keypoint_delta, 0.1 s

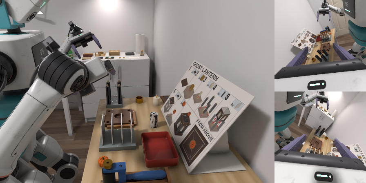R -144 201 551, -3 40 92, 89 -41 21, 128. L -262 188 995, 48 34 -81, -86 36 -36, 113. Camera 469, 0 40 92, 100 0 0

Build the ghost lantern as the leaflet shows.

R505500478501500499501500500 L544500486529501522464536490
